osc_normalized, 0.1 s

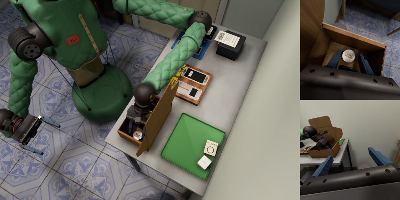R 574 -404 169, 88 46 -14, 47 -88 8, 110. L 752 -109 44, 24 -51 -83, -90 -43 0, 52. Base. Camera 1064 -232 996, -37 26 -89, 66 75 -6

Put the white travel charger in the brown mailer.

[0.000, 0.000, 0.000, 0.000, 0.000, 0.000, -1.00, -0.038, 0.057, 0.097, 0.008, 0.032, 0.032, 0.06, 0.000, 0.000, 0.000]
